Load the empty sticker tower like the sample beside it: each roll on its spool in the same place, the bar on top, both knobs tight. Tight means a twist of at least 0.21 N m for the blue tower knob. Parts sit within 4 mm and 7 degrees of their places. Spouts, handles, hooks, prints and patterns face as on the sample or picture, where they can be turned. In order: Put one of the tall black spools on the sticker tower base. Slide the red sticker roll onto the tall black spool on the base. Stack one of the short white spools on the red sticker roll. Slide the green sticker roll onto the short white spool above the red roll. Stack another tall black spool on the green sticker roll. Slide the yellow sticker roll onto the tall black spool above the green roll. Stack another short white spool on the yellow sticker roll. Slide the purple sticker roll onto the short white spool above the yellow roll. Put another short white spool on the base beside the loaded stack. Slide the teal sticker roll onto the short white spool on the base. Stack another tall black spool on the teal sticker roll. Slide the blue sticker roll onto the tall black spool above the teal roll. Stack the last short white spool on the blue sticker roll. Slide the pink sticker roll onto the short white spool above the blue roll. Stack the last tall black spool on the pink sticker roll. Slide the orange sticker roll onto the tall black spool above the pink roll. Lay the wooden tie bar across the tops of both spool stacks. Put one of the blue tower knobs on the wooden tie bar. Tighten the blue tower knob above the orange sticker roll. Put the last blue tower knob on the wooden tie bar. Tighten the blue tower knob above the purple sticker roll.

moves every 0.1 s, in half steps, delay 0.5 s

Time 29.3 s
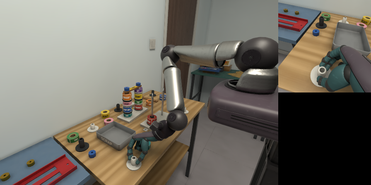C521 R492615362468587462424500565019t515529624i524564625m506562625r490540566l479539559e537519435

R533406584502518499500r500501497l500500498
R534408588502518499500t501510498m500494498l500500498
R535410590502518499500r500501497l500501498
R536412592499518498500r500501498e627374497
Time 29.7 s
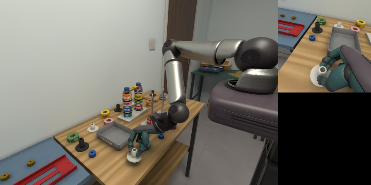C521 R493605365466587464428500569018t515530624i523563625m506562625r490540562l479539556e540511437

R535414594499518498500l500501499e634374480
R535418594501518497500e636374463
R537422598502518499500r500501499l500501499e631378441
R536426601502518499500e626386426
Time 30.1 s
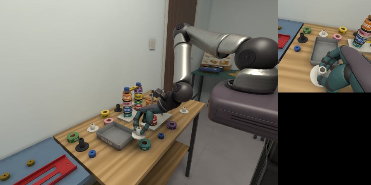C521 R498589380463587469436500577018t515530624i524563625m506562625r490541559l479540553e555492443

R539434606502520499500e615400418
R538444609502520499500
R538460604502518499500
R534476595500514500500
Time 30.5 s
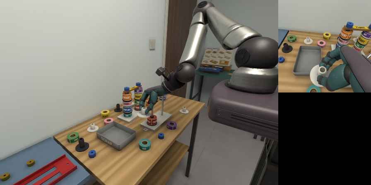C521 R504574396460588473445500583018t515530624i524563625m507562626r490542557l478541551e578469441

R528492576500512500500
R521500557500508500500
R512502532
R505500513502502499500
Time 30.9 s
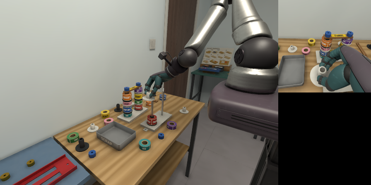C521 R510562415458588479455500589018t515530624i524563625m507562626r490542556l478542551e598451428

R503500501
hold
hold
hold
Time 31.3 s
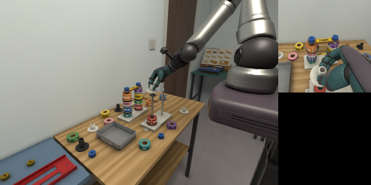C521 R515559430457589482462500592018t515530624i524563625m507562626r490542556l478542551e606447422

R502506499
R502514499502500499500
R502528499e498534539
R502538499e499546550
